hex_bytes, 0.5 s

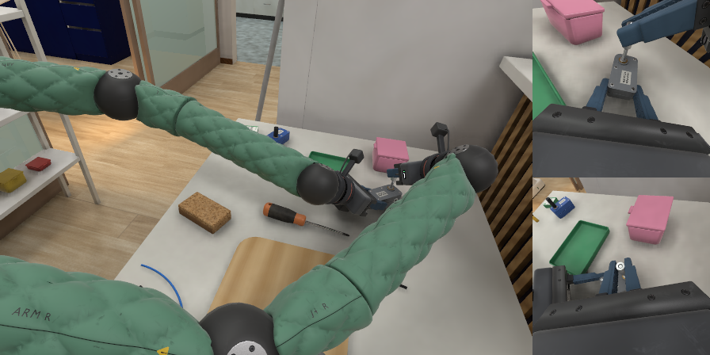R 335 454 621, -21 61 76, 96 0 26, 13. L 290 518 594, 80 49 36, 41 0 -91, 44. Camera 535, 2 61 79, 100 -4 0

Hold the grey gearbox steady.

7B881282E800800800FFF800801800800800800BE8
